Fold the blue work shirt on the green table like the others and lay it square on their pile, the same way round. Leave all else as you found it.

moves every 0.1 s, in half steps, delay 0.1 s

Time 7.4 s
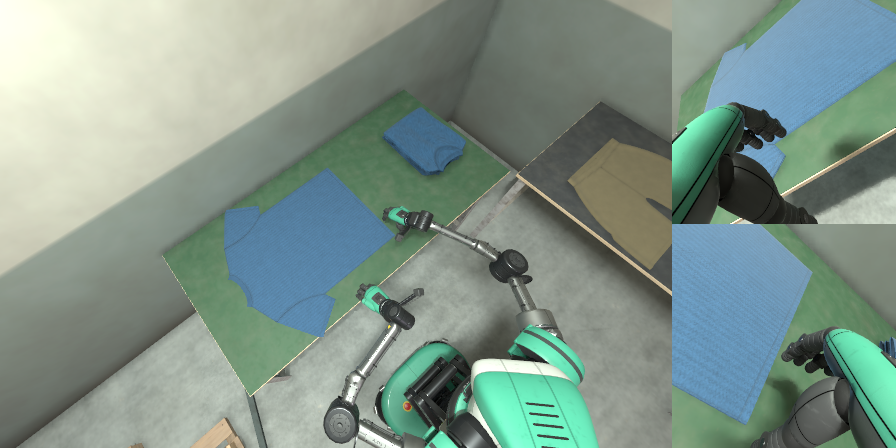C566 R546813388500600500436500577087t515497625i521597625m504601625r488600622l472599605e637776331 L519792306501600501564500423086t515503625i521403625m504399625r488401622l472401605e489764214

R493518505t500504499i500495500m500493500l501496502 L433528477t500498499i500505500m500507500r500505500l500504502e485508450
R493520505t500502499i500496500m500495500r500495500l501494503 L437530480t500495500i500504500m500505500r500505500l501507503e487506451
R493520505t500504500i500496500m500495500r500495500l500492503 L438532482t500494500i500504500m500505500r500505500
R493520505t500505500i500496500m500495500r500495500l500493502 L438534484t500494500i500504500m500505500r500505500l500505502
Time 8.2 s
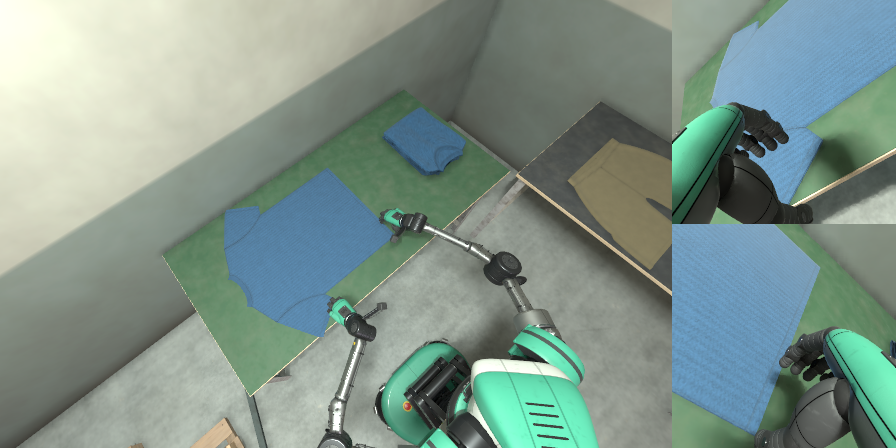C566 R542822390500600500436500577066t515506624i521586626m504587625r488586622l472587609e632779330 L491807299500600500564500423063t515491624i521414626m504413625r488414622l473414610e485769197

R495520505t500504500i500495500m500495500r500495500l500496500 L448540494500500502500t500495500i500505500m500505500r500505500l500503500
R495520505t500504500i500495500m500495500r500496500 L450544496i500505500m500505500l500502500
R495520505t500504500i500495500m500495500r500496500l500498500 L452550497t500492500m500502500r500503500l500503500
R493520503t500504500 L453554499t500499500m500502500l500501500
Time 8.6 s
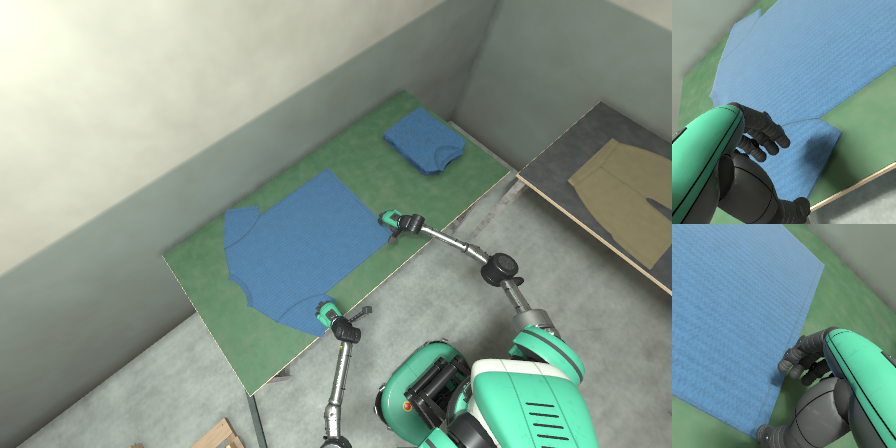C566 R541827391500600500436500577054t515511624i521580626m504581625r488580622l472582609e630780329 L480816299500600500564500423051t515486624i521420626m504419625r488420622l473418610e485772194

R493520503t500504500i500498500m500497500r500498500l500498500 L457556500500500500500t500496500i500503500m500502500r500502500l500502500e502510500
R495516503t500507500i500496500 L465550503t500489498i500507499m500505499
R497514504t500513498i500492499m500496499r500499500 L471542502t500499500i500501500m500501500
R498510502t500501500i500499500m500499500 L479534502t500504500i500499500m500501500r500501500
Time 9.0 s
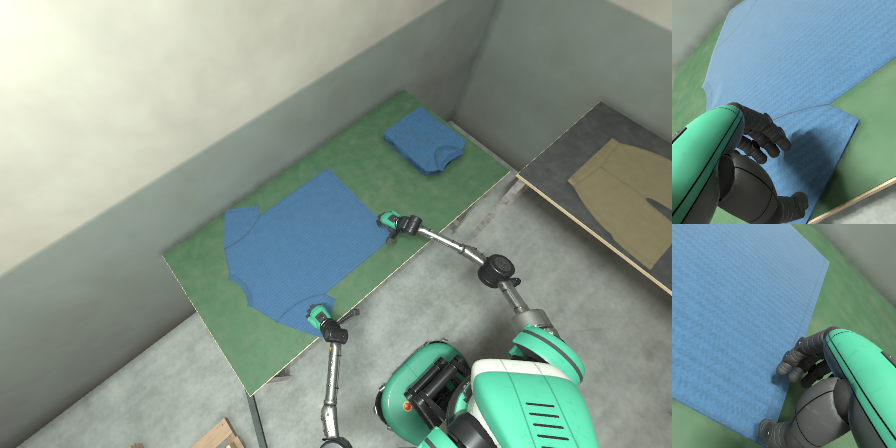C566 R540831392500600500436500577044t515518624i521576626m504577625r488578622l472580609e628782329 L471827299500600500564500423038t515477623i521425625m504423625r488422622l473420610e486775194

R498506502i500503500m500501500 L485522501
R498502500 L494510501
L498504500
hold
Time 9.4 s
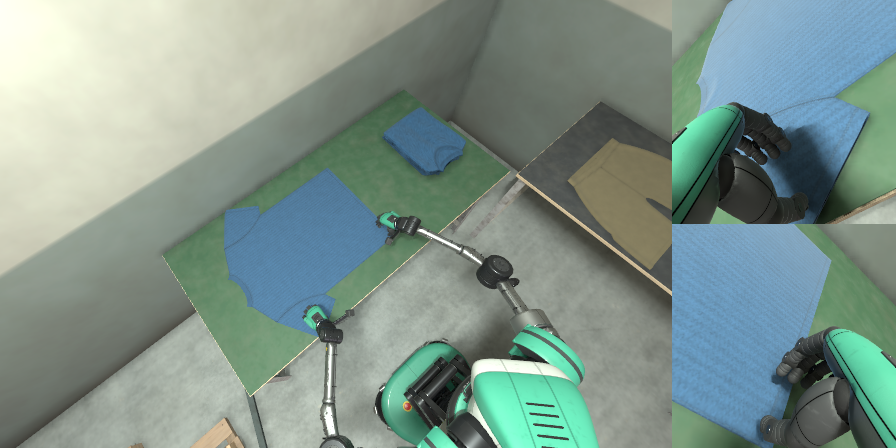C566 R539832392500600500436500577044t515518624i521577625m504577625r488578622l472580609e627782328 L468832299500600500564500423045t515483624i521423625m504423625r488422622l473420610e486776195

hold
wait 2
R500500500 L500500502
R500504500 L497502504
R498506500502500502500 L497506504502500502500
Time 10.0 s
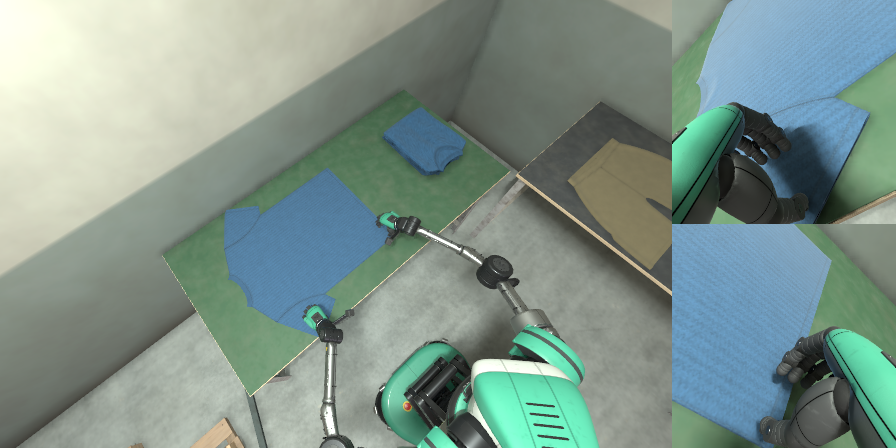C566 R539832392500600500436500577045t515517624i521577625m504577625r488578622l472580609e627782328 L468832300500600500564500423045t515483624i521423625m504423625r488422622l473420610e486777195

R498508500504500503500 L497508504
R498510500 L497510504504500503500
R500514500502500500500 L495512503
R500514500 L496514501
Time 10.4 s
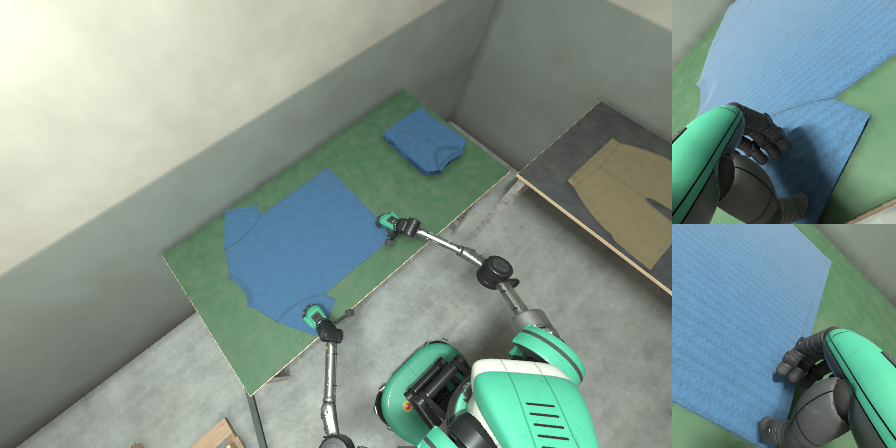C566 R539835392499600502436498577045t515517624i521577625m504577625r488578622l472580609e627783328 L467835301498600502564503423045t515483624i521423625m504423625r488423622l473420610e487778195

R500514500 L500514502
R498512500 L502512500
R500510500 L502510500
R500508498 L500508500
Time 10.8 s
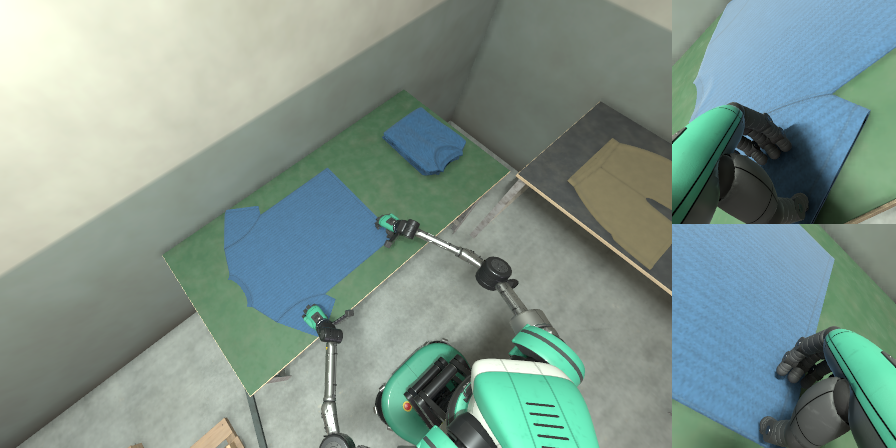C566 R539838392499600502436498577045t515517624i521577625m504577625r488578622l472580609e627784328 L467837301498600502564503423045t515483624i521423625m504423625r488423622l473420610e487779196

R502506498 L500506498
R500504500
Lt500500501
hold
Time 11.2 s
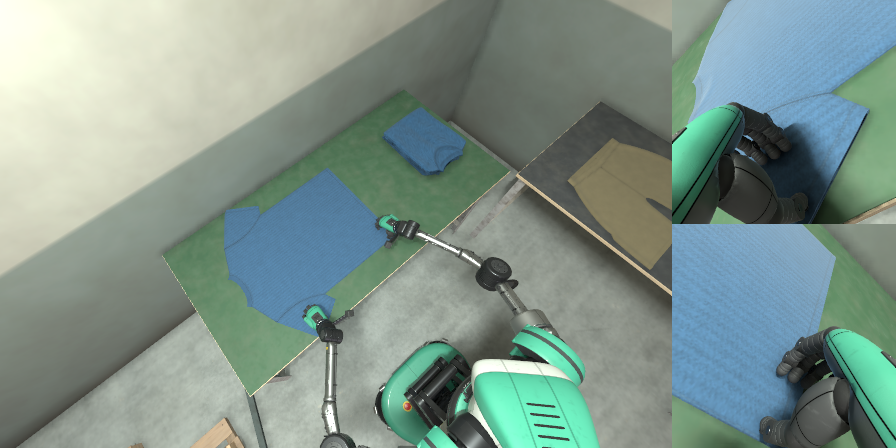C566 R539839392499600502436498577045t515517624i521577625m504577625r488578622l472580609e627785327 L467837301498600502564503423045t515483624i521423625m504423625r488423622l473420610e487779196

Li500501500
hold
R500502500
R500504500
R500506500 L500504500
R500506500t500502500i500497500m500498500r500497500l500497500 Lt500498500i500502500m500502500r500503500l500501500
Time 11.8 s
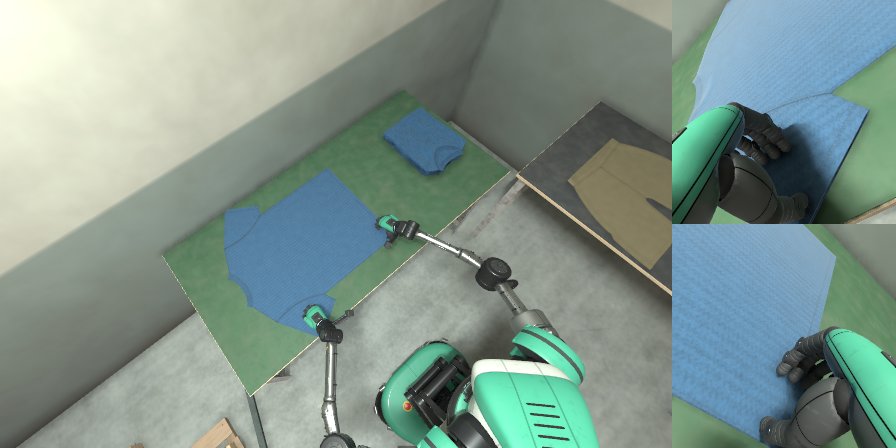C566 R539839392499600502436498577045t515517624i521577625m504577625r488578622l472580609e627785327 L467837301498600502564503423044t515483625i521423625m504423625r488423622l473420610e487779196

R498504502t500506499m500499500r500494500l500494500 L498504502t500494499i500503500m500501500r500506500l500506500
R497504504t501516497i500493499m500496499 L495504503t501483497i500508499m500504499
R495502505t502528492i500486497m500493498r500496500l500496500 L495504503t503470492i500515497m500508498r500504500l500505500
R495502505t504536486i500480495m500489497r500497500l500497500 L497502504t504464486i500520494m500512497r500503500l500504500
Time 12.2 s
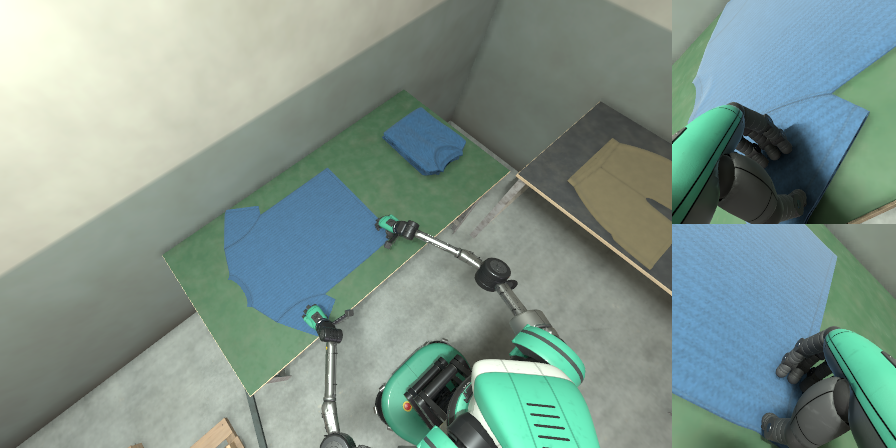C566 R539840392499600502436498577030t516528623i521572625m504574624r488572622l472574609e626785327 L467838301498600502564503423029t515472623i521429625m504426624r488428622l473426610e487779197

R497500504t503527488i499483495m500489498r500496500l500496500 L497500504t503474489i500517495m500511498r500505500l500505500
R497498504t501513495i499489497m500492499r500494500l500494500 L497498504t501490496i500510498m500508499r500507500l500507500
R497500504t501506499m500495500r500494500l500494500 L497498506t500498501i499508499r500507500l500506500
R497500506t501504500i500490498m500496500r500495500l500494500 L497500506t500501502i499507499m500502501r500506500l500506500
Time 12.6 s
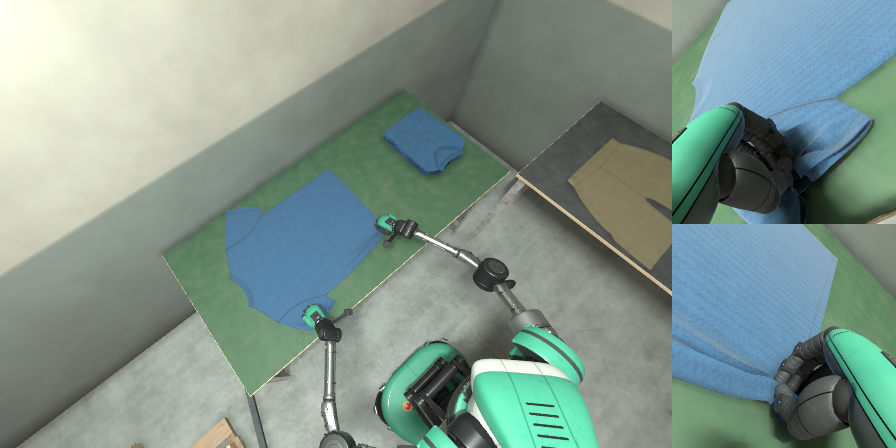C566 R538840393499600502436498577000t517549616i520563623m504564623r488566622l472568609e624785327 L466838302498600502564503423000t517449616i521440623m504439622r488435622l473433610e487779198

R497500506t500503500m500496500r500495500l500495500 L495500505t500503503i499505499r500505500l500505500
R497502506t500505499i500489497m500495499 L495500503t500503503i500503500r500504500l500505500
R497502504r500497500l501497500 L497500504t500503502m500501501r500504500
R497502504t501509496i500487496m500495498r500498500 L497500506t500500501i500504499l500503500
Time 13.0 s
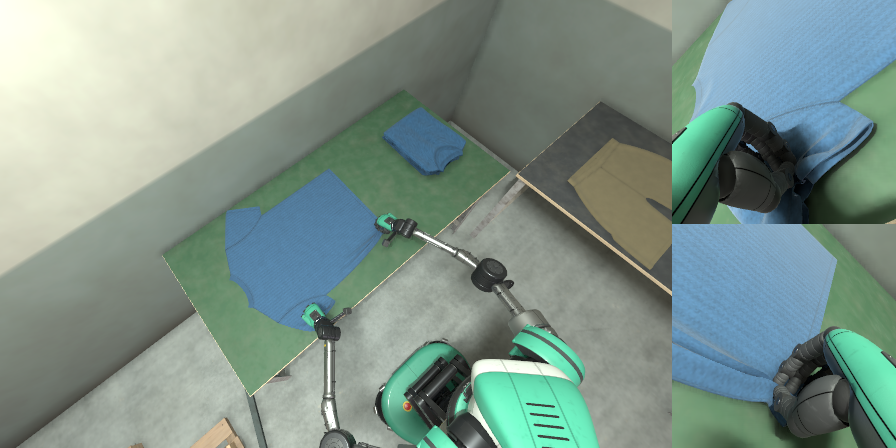C566 R537840394499600502436498577000t517548618i520562624m504562624r488561622l472562609e622784326 L465838303498600502564503423000t516453619i521443624m504440623r488441622l472439610e487779199

R497502506t502515493i500484495m500493498r500498500l500498500 L497500506t501493498i500507498m500504500r500502500
R497502506t502518490i499482493m500492497 L497500506t502489495i500509497m500505499r500502500l500502500
R497502506t502521488i499480492m501491497r500498500l500498500 L495500505t503482490i499514494m500507497l500502500
R495502503t502522487i499479491m501491497r500498500 L495502503t503480488i499517493m500507497r500502500l500502500
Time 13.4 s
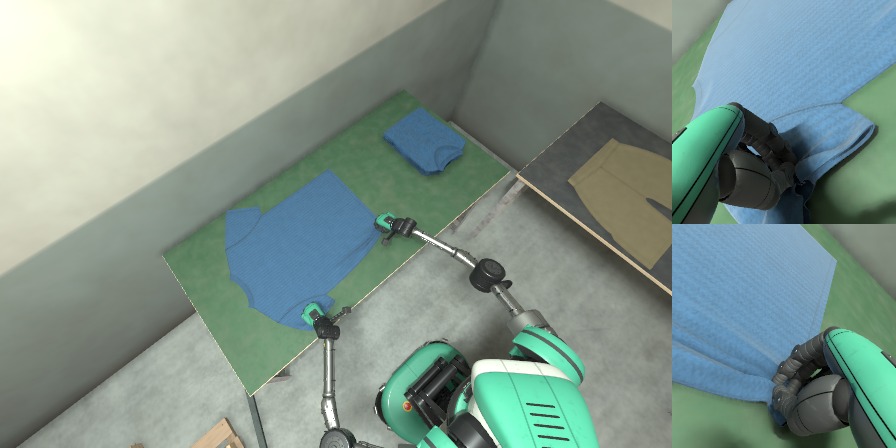C566 R536840395499600502436498577000t517549619i521561625m504559623r488558622l472560609e620784326 L464838304498600502564503423000t516451619i521443624m504444623r488444622l472442610e487779200

R495504503t503522487i499478491r500498500l500498500 L495502503t504479487i499518492
R497504506t502522487m500492497r500498500l500498500 L497500504t504479488i498518492m500506498r500502500l500501500
Rt503523487i499477491r500498500 L497500504i495516493r500502500l500502500
Rt503523486l500498500 Lt504488493i496510496m501505498r500502500
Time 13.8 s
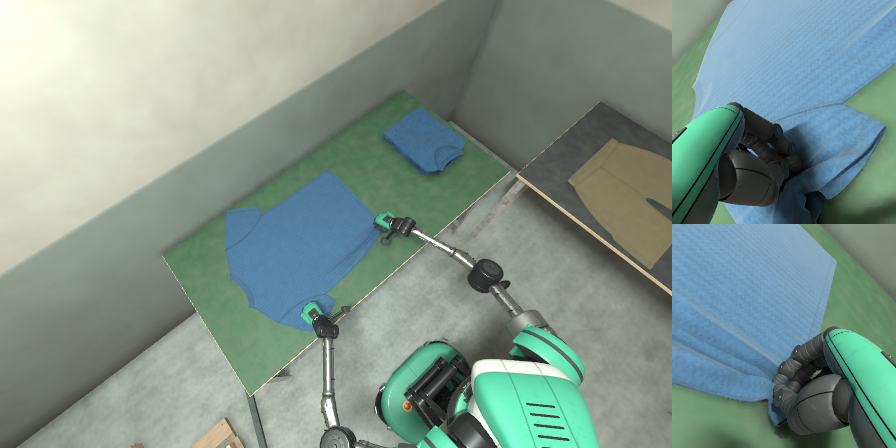C566 R535840396499600502436498577000t517550619i521561625m504557624r488556622l472558609e618783325 L464838305498600502564503423000t515440614i523452621m504448622r488446622l472444610e488780200

Rt502523486i496476490m501492497r500498500 Lt505488493i497512495m501506498r500502500l500502500
Ri491479491r500498500l500498500 Lt501517510i499496503m500500503r500505500l500506500
R500504500500500500500t502521487m501491496 Lt500517510i498497503m500500503r500505500
Rr500498500l500498500 Li497499502m500502501
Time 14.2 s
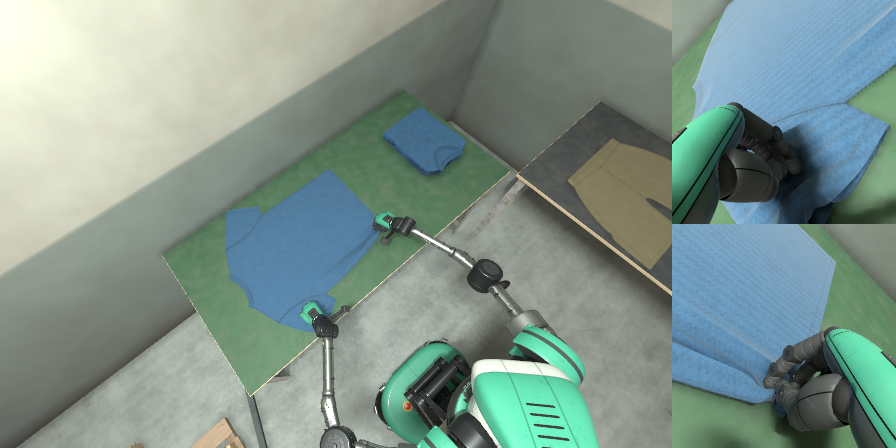C566 R535839396498600502436497577000t515555617i522557625m503557625r488553622l472555609e618783325 L463838305498600502564503423000t514442618i522449625m503449625r488451622l472450610e488779200

Ri497478490m501489495 L500502500t501512506i499503500m500504500
Lt501511506i499504499m501505500
Rt505520488 Li499505499m501504500
Rm501488495r500499500 Lt501510505
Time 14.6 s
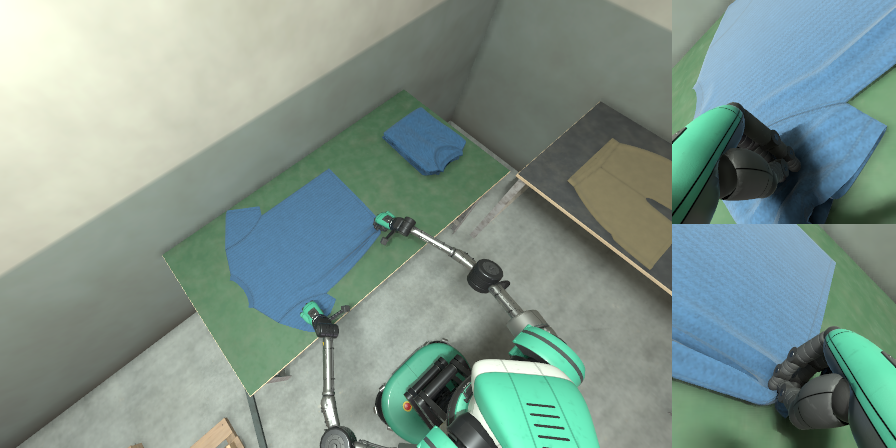C566 R535840396498600502436497577000t515559615i524550623m504553623r488552622l472554609e618783325 L463837305498600502564503423000t514443620i523448626m503450626r488453622l472451610e488779200

Rt504515491i496487494m501493497l500499500 Lt502501500i498509497m501506497
Rt500479509i497507503m500504503l501500500 Lt504486491i497518492m501510494
Rt500484509i498503503m500500503r500496500l500495500 Lt506474481i496525487m502514491
Ri499500502m500498502 Lt507475483m503513493
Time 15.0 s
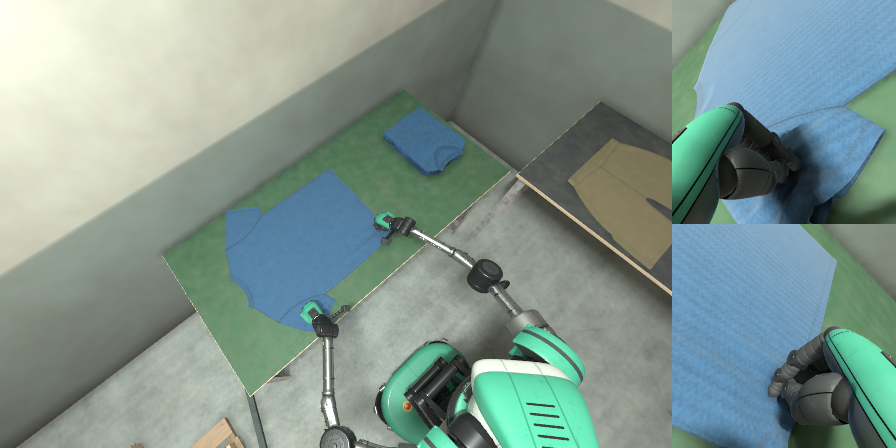C566 R535840396498600502436497577000t514559616i522551624m504552624r488551622l472553609e618783325 L463837305498600502564503423000t512443619i519449626m502452626r488453622l472451610e488779201

Ri499498501m501496501 Li499523488
Rt501488506i499495499m501496500l501499500 Li498521489
Ri499494498 Lm502513493
Rt501490505
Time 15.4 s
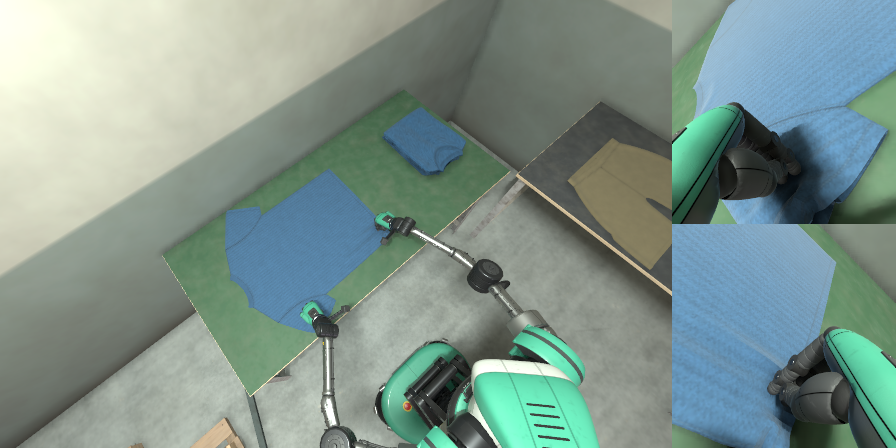C566 R535840396498600502436497577000t514557620i523552626m504549626r488547622l473549609e618783325 L463837305498600502564503423000t514442619i522452625m504452626r488453622l472451610e488779200

hold
Rt502495502i498493498m501495498 Li497521489
Rt503509494i497484493m501491495
Rt505521484i496476488m502487492
Rt506523483i495476488m502487492
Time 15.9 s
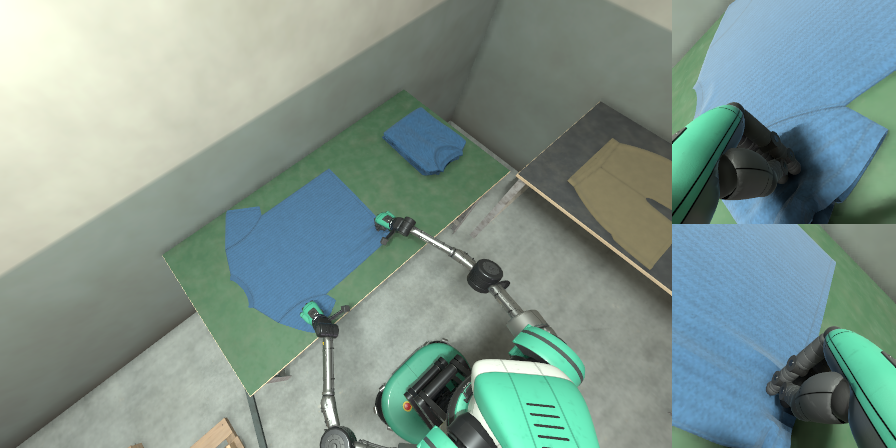C566 R535840396498600502436497577000t514559618i523548625m503546624r488547622l473549609e618783325 L463837305498600502564503423000t514442619i522451625m504452626r488453622l472451610e488779200

Rt506521485i495480490m502490494
Rt506519487i497481490m502491495
hold
Rt506519487
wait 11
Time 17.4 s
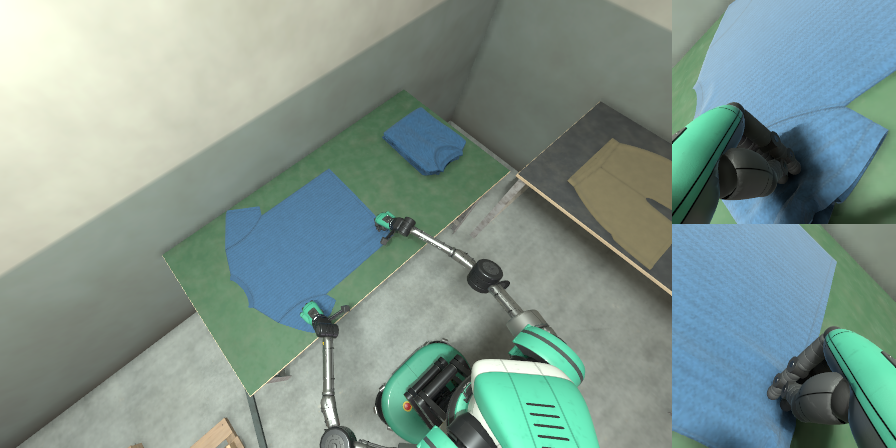C566 R535840396498600502436497577000t514560617i522547624m504543623r488547622l473549609e618783325 L463837305498600502564503423000t514442619i522451625m504452626r488453622l472451610e488779200

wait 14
R500498500
hold
hold
L500500500
hold
hold
hold
hold
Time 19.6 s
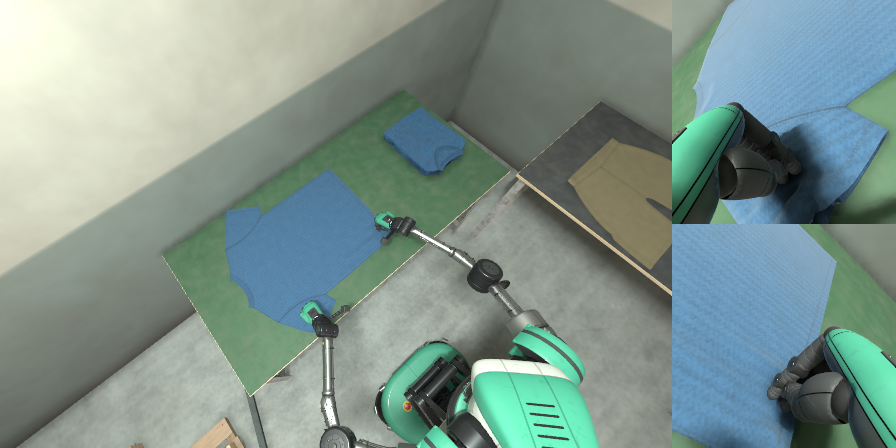C566 R535840396498600502436497577000t514561617i522547624m504543623r488547622l473549609e619783325 L463837305498600502564503423000t514442619i522451625m504452626r488453622l472451610e488779200

hold
hold
hold
hold
Rm501496498
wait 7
Rt506514491i498485492m501498499r500501500l500502500 L500500500t505481488i497518491m501510494r500499500l500499500
R500498500t504501500i499493497m500503501r500503500l500503500 L500498500t503495498i498509496m501504497r500497500l500497500
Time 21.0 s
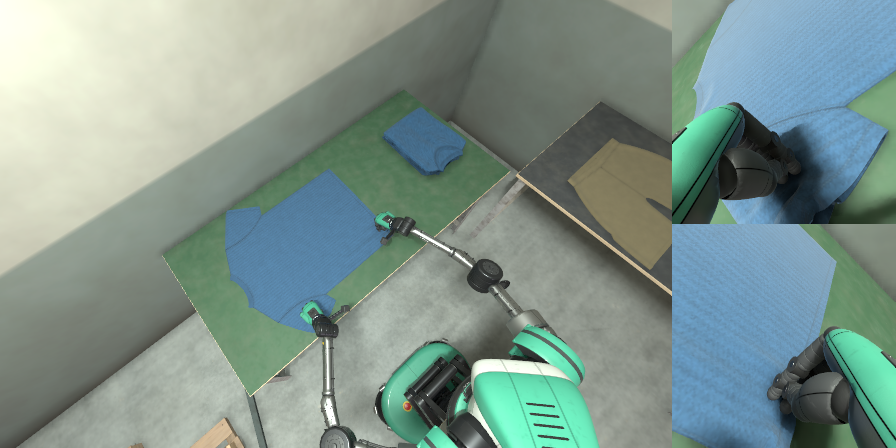C566 R535840396498600502436497577000t513561616i521547624m504540621r488547622l473549609e619783325 L463837305498600502564503423000t514442619i522451625m504452626r488453622l472451610e488779200

R500494500t502480507i500508501m499515504r500507499l499508500 L500496500t501516504i500495500m499491501r500490500l499491500
R500492500t501480508i500506501m499513505r500506500l500505500 Lt499517505i499497500m499495499r500495500l500496499
R500492500t501475508i499510501m499518505r500509500l500509500 L500494500t501523506i500492501m500491501r500492500l500492500
R502492500t501479508i499506502m499512506r500503500l500503500 L500492500t501519507i499495501m500495501r500498500l501497500
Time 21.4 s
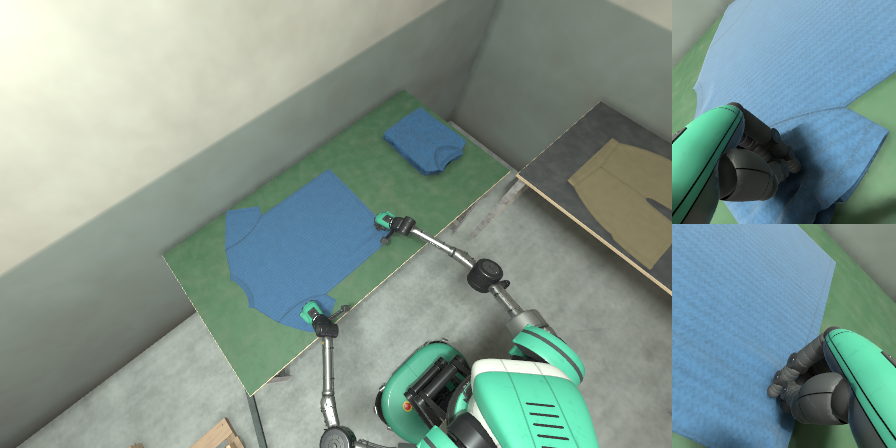C566 R535839396499600502436498577000t514560617i522549624m505541619r488554621l472556609e619783326 L463837305498600502564503423000t514443618i522450624m504450624r488446622l472445609e487779200

R502490500t501473508i500511502m499514505r500506500l500506500 L500492500t501524507i500489501m500490501r500494500l500493500
R500492498t500477508i501508503m499514507r499500500l501500500 L500494500t501521507i499492502m500493501r500499500l500499500
R500492498t500472507i502513503m498521507r500505500l500505500 L500494498t500527507i501487503m500489502r500494500l500494500
R500492500t499476507i502509504m498518507r500499500l500499500 L500494498t499524507i502490504m500492503r500499500l500499500
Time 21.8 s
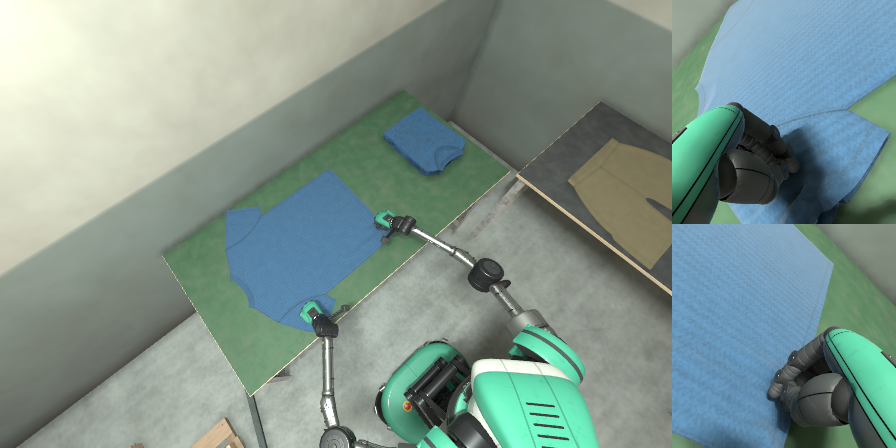C566 R535837396498600502436497577000t514559616i522549623m505542617r487559621l473561609e619783326 L463835305498600502564503423000t514443616i522450623m504448623r488441622l472439609e487779200

R500492500t499471507i501515504m497523508r500505500l500505500 L500494500t499529507i501484505m499488503r500494500l500494500
R500494498t498475507i502512505m497518507r500500501l501500500 L500494500t499525507i502487505m500491503r499500500l501500500
R502496500t498470507i502517505m498524508r500505500l500505500 Lt498530507i502482505m499488503r500495500l500495500
R502496500t498475508i503514505m497517508r500499500l500499500 L500496498t499511502i500496501m500496501r500501500l501500500
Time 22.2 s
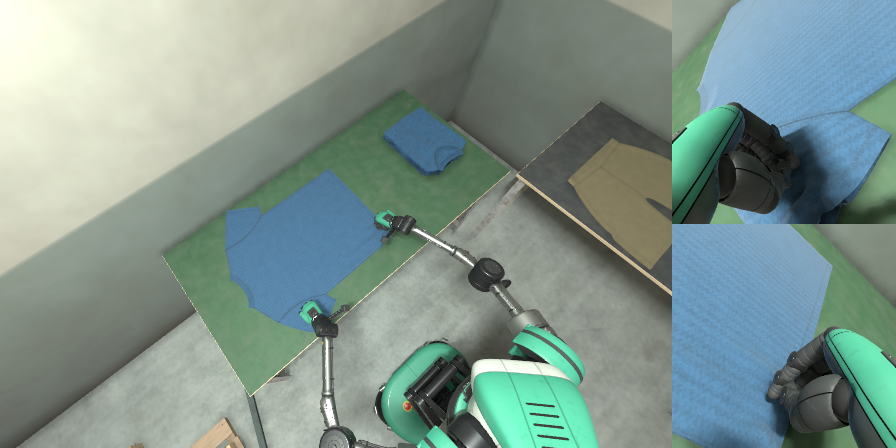C566 R535836396498600502436497577000t514556614i522547623m505543614r487562622l473564609e620782326 L463834305498600502564503423011t513465621i524438627m503439625r487437622l473435609e487778200

R500494498t497471508i503520504m497520509r500505500l500505500 L498494498t500508501i499494500m500493501r500495500l500495500
R501494496t497477508i504516504m497517510r500499500l500499500 L499494496t501502501i498499499m501497500r500499500l500499500
R499494494502500502500t497471508i503522505m496520510r500505500l500505500 L499496494t501506501i499494499m501493500r500493500l500493500
R500496492t495479506i501507501m497515507r500499500l500499500 L499496494t501501501i499499499m500498500r500498500l500498500
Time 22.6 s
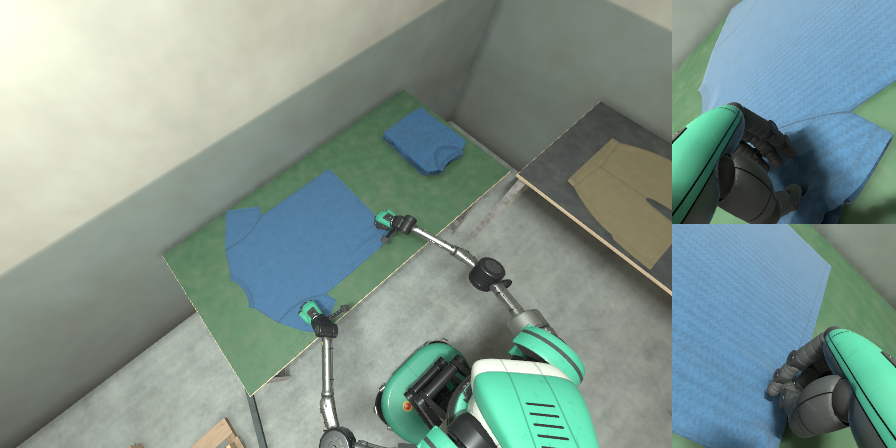C566 R535835396498600502436497577002t514541619i525561627m503555620r487564622l473566609e621782327 L463833305498600502564503423026t513474623i522433627m504433626r487433622l473431609e487778199

R502498492t499488502i500506500m498512503r500504500l500504500 L499496494t501506501i500494499m500494500r500493500l500493500
R502498492502500500500t501496502i498501499m499506502r501500500l500501500 L497496493t501502500i499498499m500498499r500498500l500498500
R500498492t501493501i499506499m499509501r500506500l500507500 L497498493502500500500t501506501i499493499m500494500r500493500l500493500
R499498494t501498501i498502499m500504500r500502500l500503500 L499498494t501501501i499498500m500498500r500498500l500498500
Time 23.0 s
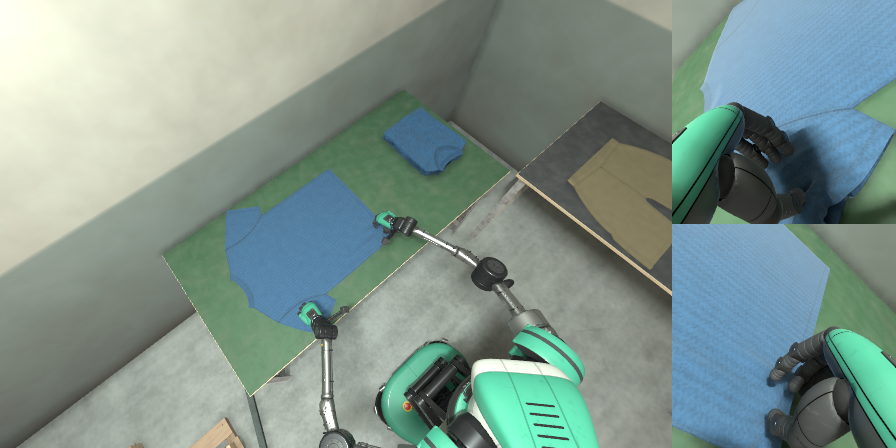C566 R535834394497600504436495577028t512525623i524568627m501568625r487568622l472569609e623783327 L463833303498600502564503423036t514479624i521428626m504428625r487427622l473425610e487778198

R501498494500500502500t501493500i498507499m499508500r500506500l500507500 L499498494t501506501i500494500m500494500r500494500l500494500
Rt501489501i498511500m501512501r501507500l500511500 Lt500510500i500490500m500490500r500490500l500490500
Rt501485501i499515500m501515501r500513500l500515500 Lt500515500i500485500m500485500r500485500l501490500
Ri499511500m501512500r500510500l501509500 Lt500515500i500485500m500485500r500485500l500487497
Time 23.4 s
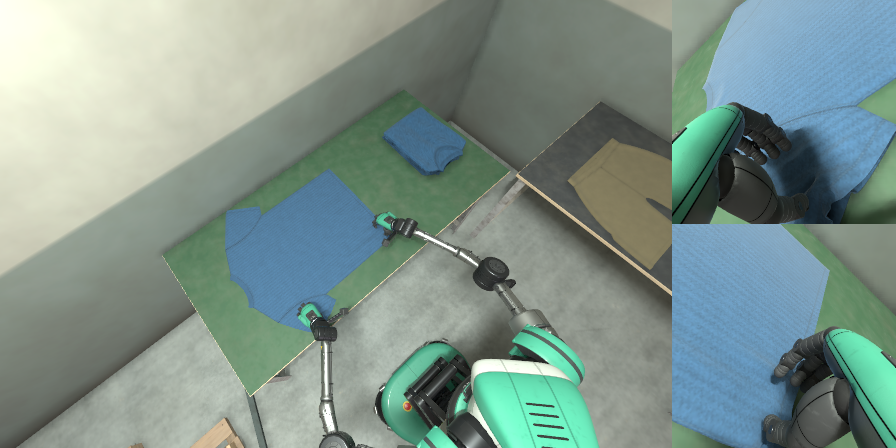C566 R535834393496600504436495577049t513515624i522579626m501580625r487576622l472581610e624783327 L462833302498600503564504423055t515488625i521418626m504418625r487417622l472414610e487778197

Rt501494500m501506499r500509499 Ll500492497
Rl500502500
R500500498m501500500r500503500 L500500500
R500506498 L500506500
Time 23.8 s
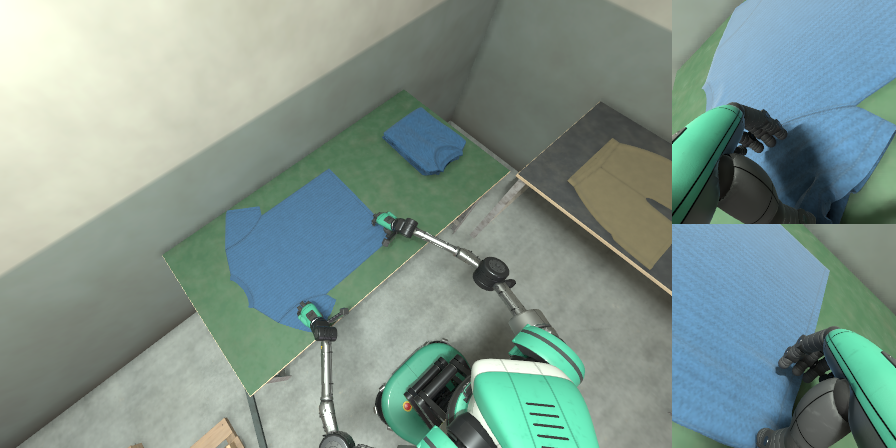C566 R535834393496600504436495577066t514507624i521587626m502588625r487587621l473589609e624783327 L462833302498600503564504423080t515500625i521406626m504406625r487405622l473407608e487778197

R500516500i500500499m501499500 L500514498
R500520500m501499500 L500518498
R500518500m501499500 L500518500
R500512500 L500514500
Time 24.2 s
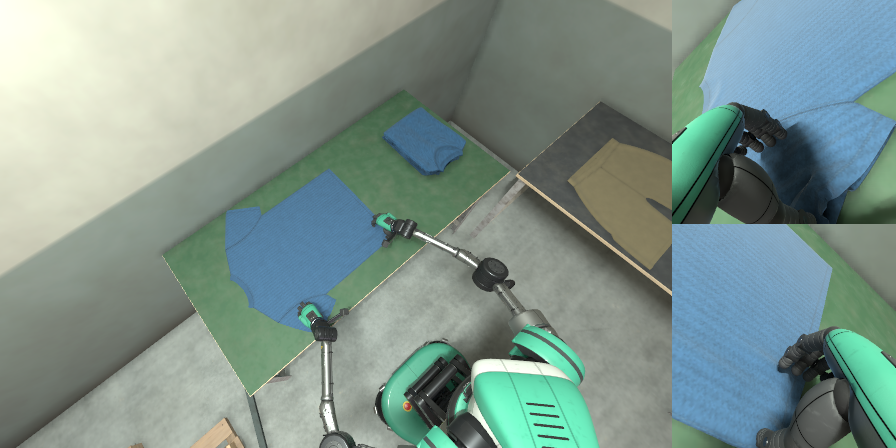C566 R535837393496600504436495577065t514507624i521586625m503588625r487588622l472590609e624785327 L462836302498600503564504423080t515501625i521406626m504406625r487405622l473407608e487779197

R500510500 L500508500
R500508498 L500506498
R500508498 L500508498t500497500i500501500m500501500r500504500l499501501
R500508500 L500512498t501490501i500504501m500503500r500505500
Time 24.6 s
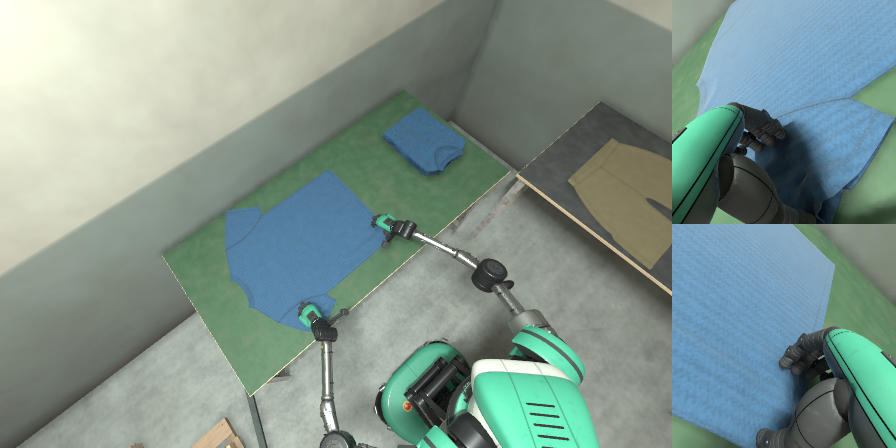C566 R535839393496600504436495577065t514507624i521587625m504587625r487588622l472590609e623785326 L462837302498600503564504423080t515500625i521406626m504406625r487405622l473407608e487780197

R500510500t501500501 L500514500t501484501i500507501m500505500l500502501
Lt501486501r500503500
R498512502t501501501i500499500m500498500r500498500l500499500 Lt501486500i500504500m500503500
Lt502485499i500505499m500504499r500503500l500502501
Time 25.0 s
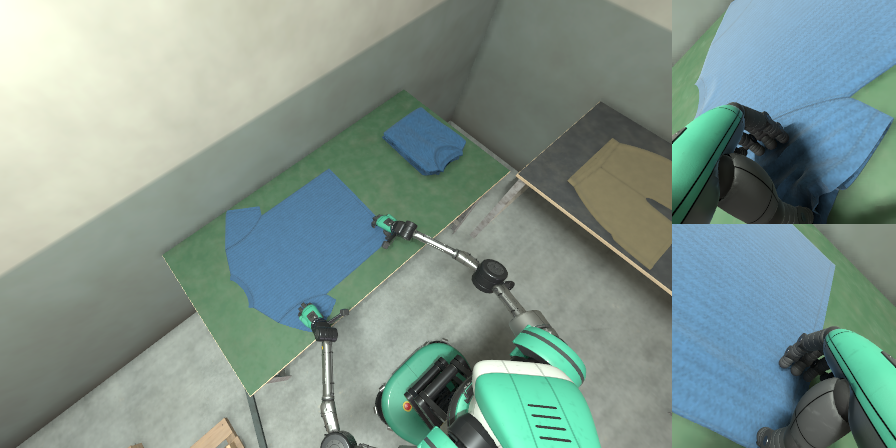C566 R536839393496600503436495577064t514508624i521587625m504587625r487588622l472589609e623785326 L463837302498600503564503423067t514493625i521412627m504410625r487411622l472409609e487780198

Rt501505500i500497500m500499500r500496500l500496500 L496514501t502484499i500506499m500505499r500503500l500503501
R499512504502500500500t502515499i499492500m500497500r500495500l500495500 Lt502487499i500507499m500506500r500506500l500506500
Rt503526496i499487499m500494499l500496500 Li500506499m500506500r500507500
R497512504t503536492i499482498m501490499r500495500l500496500 L497514504t501500500i500501500m500503501r500504500l499501500
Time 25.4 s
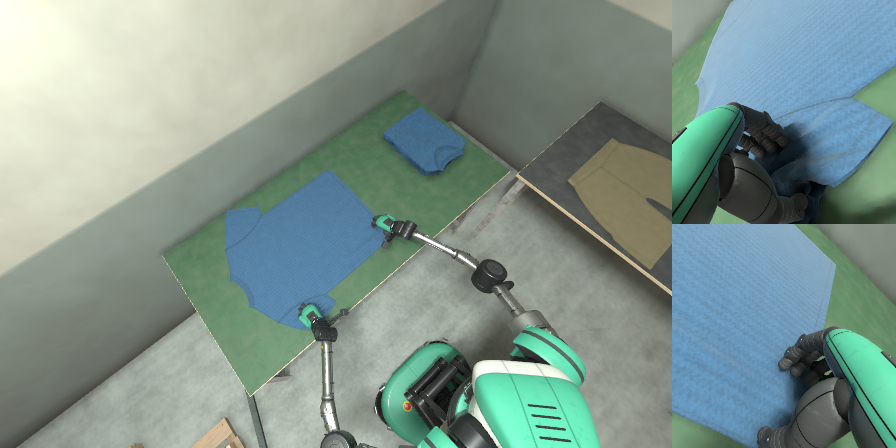C566 R535839393496600504436495577052t515515624i521580625m504584625r487582622l472584609e623785326 L462837302498600503564503423047t514480624i521419626m504416625r487416622l473415610e487780198

R497510504t502522495i500486498m500490499r500492500l500492500 Lt501505500m500501500r500501500l500501500
Rt500505500m500491500r500489500l500489500 Lt501512500i500494500m500496500r500495500l500497500
Rt499495503i500497500r500491500l500491500 L498514500t501507500i500498500m500499500r500499500l500501500
R500504502t499490503i500502501m500499501r500497500l500497500 Lt501510501i500497500m500498501r500498500l500499500
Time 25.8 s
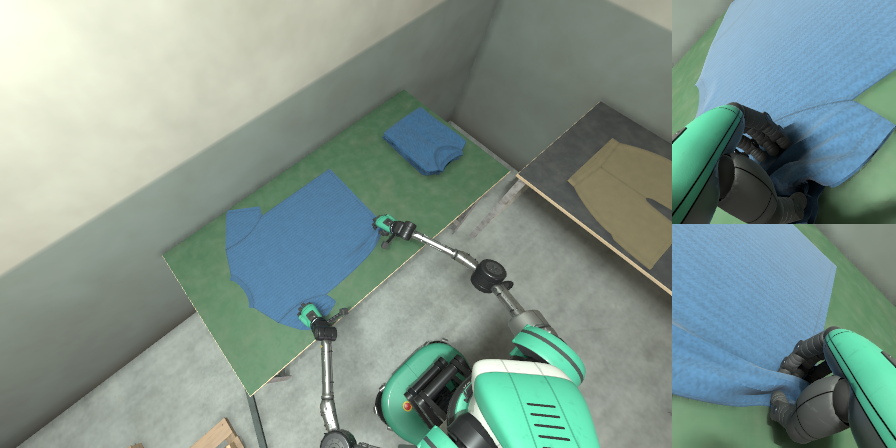C566 R535840394496600504436494577014t517540620i520565623m504572624r487572622l472574609e623786326 L462837303498600503564503423052t514484624i521417625m504417625r487416622l472414609e487780198

Rt499487503i500505502r500501500l500502500 L500512498t501507501i500501500m500502500r500502500l500502500
R500504502t499480503i501511501m500505501r500507500l500507500 L500512500502500502500t502507501
Rt499486503i501506501m500501501r500502500l500503500 L498514500t501501501i500502500m500503500r500503500l500502500
Rt499485502i500505500m500502500r500503500l500503500 Lt501495500i500502500m500501500r500505500l500505500
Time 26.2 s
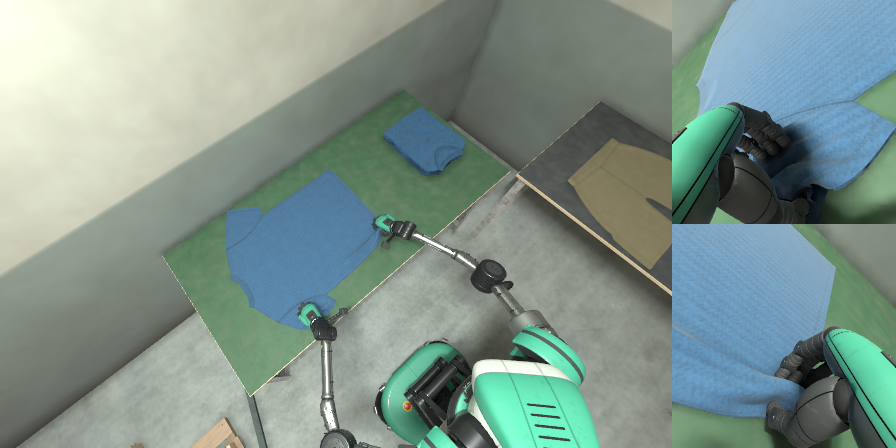C566 R535840394496600504436494577031t516527623i521573625m504574625r487575622l472576609e622785326 L462837303497600503564504423055t514488624i521418625m504418625r487417622l472416609e487780198

R500508502t499489502i500500501m500499500r500499500l500499500 L498514500t502483498i500507499m500503499
Rt500489502i500499500 Lt503469493i500515498m500507498r500503500
R500510502502500500500t500497501i500498500m500498500r500498500l500498500 L498514502t505459487i499521496m500512498r500504500l500503500
R502512502t501504500i500498500m500499500r500495500l500495500 Lt503473491i499517497m500511499r500507500l500506500
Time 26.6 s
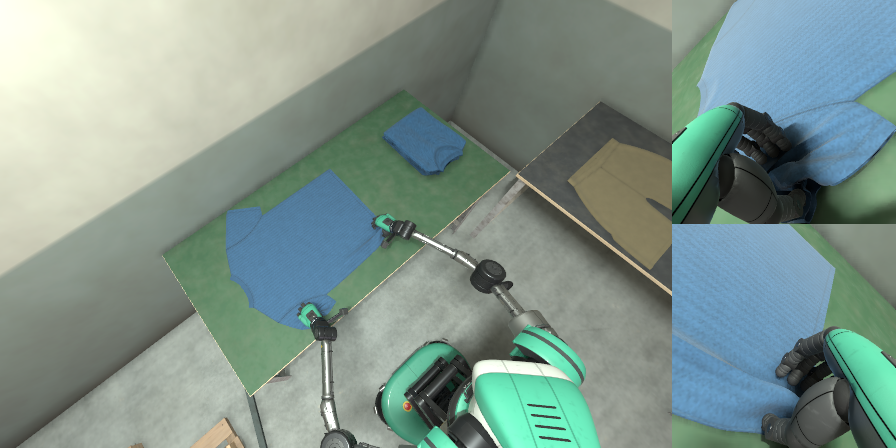C566 R534839394496600504436494577039t514519624i521574625m504574625r487574622l472576609e622785326 L461838303497600503564504423024t516465621i521428624m504424624r487422622l472421609e488780198

R502512502t501514497i500494499m500498499l500495500 L500508502t501490497i500510498m500508499r500507500l500507500
Rt501501500i500499500m500500501r500498500l500498500 Lt499504503i500503500m500502501r500504500l500504500
Rt501508499i500495499m500497500r500496500l500496500 Lt498516506i500498501m500498501r500501500l500501500
Rt502518496i500490498m500493499 L500508502t498525507i501493502m500496502r500499500l500499500
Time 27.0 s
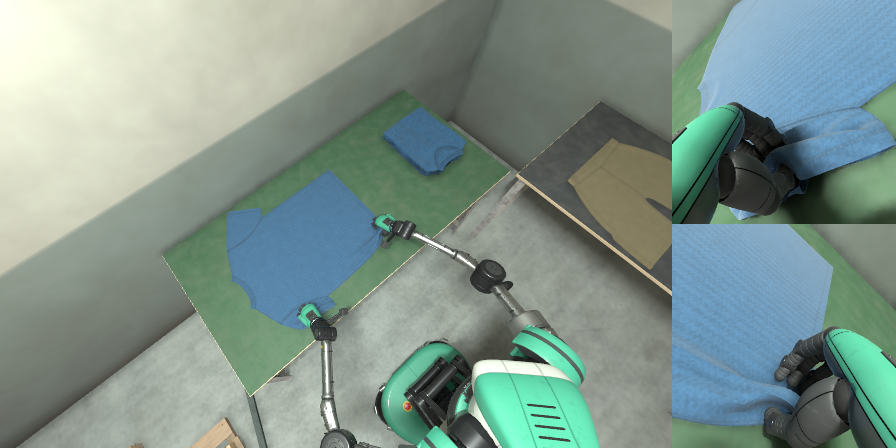C566 R534840394496600505436493577030t515526623i521570625m504572625r487570622l472572609e622785326 L461838304497600504564505423004t517454618i520436623m504433623r487429622l472427609e488780199

R500510502t503531489i499482495m500489497r500496500 Lt498520506i501494502m500498502r500501500l500501500
R499508504t503528488i499483495m500489497r500496500l501496500 Lt499514503i501494502m500499502
Rt501513494i500490497r500495500l501495500 L498512500t500507502i500500501m500501501r500503500l500502500
R500502502t501508497i500492498m500496499r500495500l500495500 L498512500500500500500t500500501i500502500m500501500r500505500l500506500
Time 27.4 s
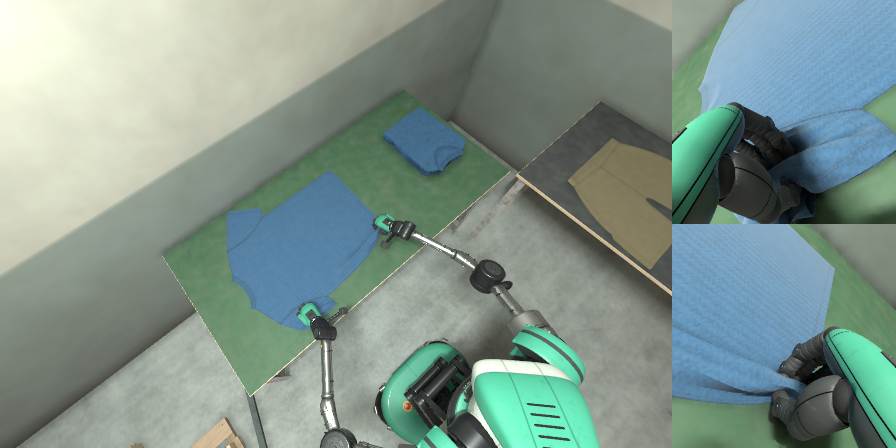C566 R534841394495600505436493576002t517545619i521560623m504562623r487564622l472566609e621786326 L461838304497600504564505423025t515471623i521430625m504431625r487430622l472428609e488780199

Rt500503499i500494499m500497500r500496500l500496500 Lt501492499i499506499m500502499r500505500
Rt499499501i500496500m500498501r500497500l500497500 Lt502485496i499509497m500504498
Rt499496502i500498500m500499501r500497499l500497500 Lt501489497i500506498m500503499r500503500l500502500
Rt499495502i500499500 Lt500499500i500501500l500502500
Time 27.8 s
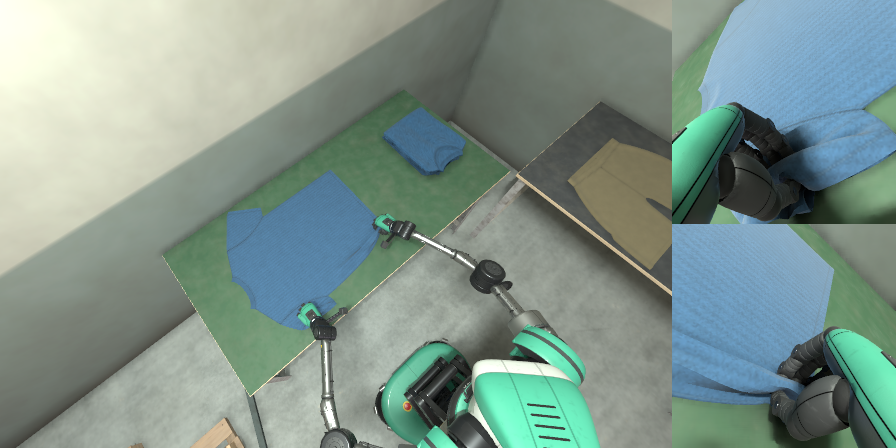C566 R534840395495600505436493576003t516542621i521559624m504561624r487560622l472561609e621786326 L461838304497600505564506423009t516461621i520438624m504434624r487436622l472434609e488780199

Rt499495502i500500501r500498500l500498500 Lt499505502i500498501m500500501
Rt499495502i500501501r500498500 Lt499506502r500501500l501502500
Rt499495502m500501501 Lt500506502i500497501r500501500
Rm500500501l500499500 Lt500506502l500501500
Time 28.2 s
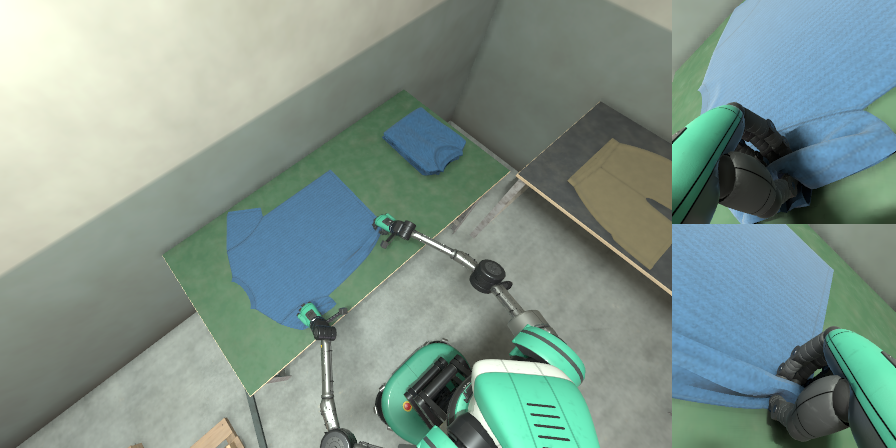C566 R534840395495600505436493577007t515538623i521559625m504561625r487557622l472558609e621785326 L461838304496600505564506423011t516462622i520437624m504435624r487438622l473436609e488780199

Rr500499500 Lt500506502m500499501
Rt500496501 Lt500506502r500501500
Rt500502499i500497499m500498499r500499500l500499500 Lt500499500i500502500m500501500
R500506502t501511497i500493498m500496499 L500508498t501491497i500506499m500503499
Rt502519492i499489496m501494497 Lt502482493i500511497m500506498l500501500
R500504500r500499500 Lr500501500
Rt502517492i499490496m500495498l500499500 Li500508497m500505499r500502500l500502500
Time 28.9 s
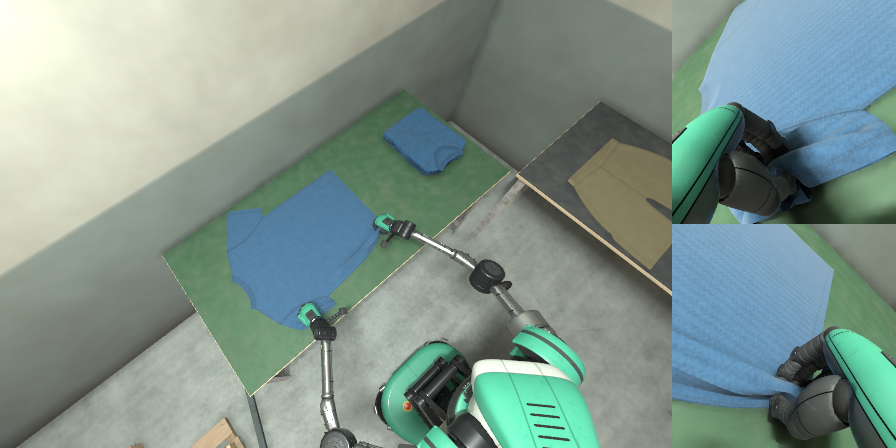C566 R534840395495600505436493577002t516541622i521557624m504558624r487556622l472557609e621785326 L461838304496600505564506423002t516456620i521440624m504438624r488439622l472437609e488780199

R500502500t502517493 Lt501488495i500509497
Rr500499500 Lt501487495l500502500
Rm500495499r500498500 Li499510497m500504499r500501500
Ri500488496 Lr500501500
Rt502518492l500499500 Lt501486494r500502500l500501500
Rm501494498 L500506500i500511497m501505499
